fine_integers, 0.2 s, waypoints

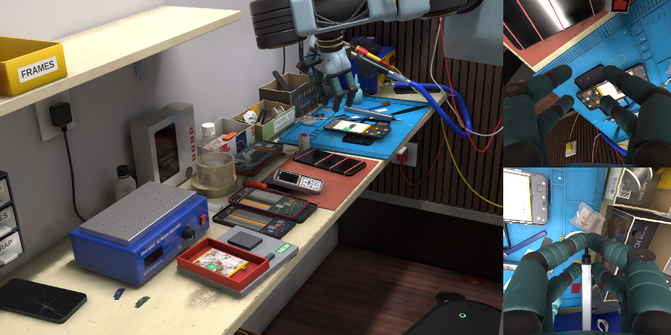R 557 -24 124, 20 10 -98, 89 39 22, 0, tips 19 -5 130, 19 5 130, -19 11 131, -19 -12 131. L 397 98 129, -1 -15 -99, 95 -32 4, 29, tips 18 23 131, 19 -23 131, -19 -22 131, -19 22 131. Base. Camera -528 1255 645, 66 -62 -42, -70 -71 -5
55703,-2436,12394,16484,25283,2961,0,1874,-509,12956,1857,490,12964,-1857,1055,13097,-1857,-1232,13050,39713,9832,12933,24540,17649,-1429,2899,1834,2250,13095,1857,-2269,13063,-1857,-2232,13082,-1857,2243,13055,0,0,0

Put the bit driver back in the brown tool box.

59886,309,13080,20022,22862,4347,39,1854,1007,12133,1857,-1900,11469,-1857,-1710,11418,-1857,1414,11602,39960,9032,12497,21173,21102,-1668,2878,1833,2214,13095,1857,-2274,13058,-1857,-2211,13040,-1857,2249,13049,-11,-5,0
